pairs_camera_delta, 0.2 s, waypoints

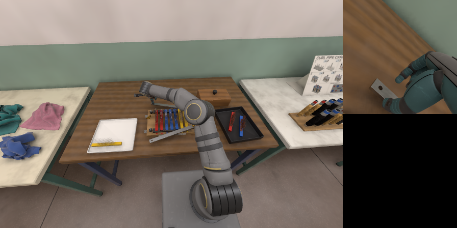R -114 -87 824, 0 64 77, 21 -75 63, 19, tips 13 17 104, 13 61 105, 5 37 63. Base. Head -4 50. Camera 635, 0 -64 -77

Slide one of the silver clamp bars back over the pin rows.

position x=-1 y=+11 z=+14 rotation rx=+0.0 ry=+0.3 rz=+0.3 index index_x=+0 index_y=+0 index_z=+0 middle middle_x=+0 middle_y=+0 middle_z=+0 | base forward=+0 left=+0 turn_left=+0.0 | head pan=-0.1 tilt=+0.0
